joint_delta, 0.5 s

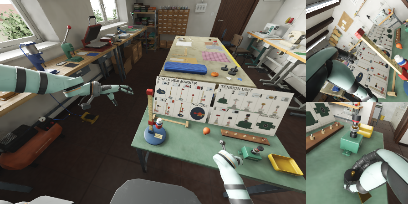R joints -7 14 -6 107 -2 -98 152, 370 -398 17, 53 -11 -84, -20 -98 0, 29, tips 14 18 105, 19 60 105, 4 59 105. L joints -51 137 34 110 -127 -30 -117, 450 212 327, 24 -38 -89, -47 76 -45, 81, tips 13 10 103, 18 -89 104, 3 -89 105. Torso joints 332. Base. Camera 98 13 667, 71 11 -69, 14 -99 -1

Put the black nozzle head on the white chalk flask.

R487520508574544482442485t499504499i500498500m500498499 L502499499501499500501500 B500500500
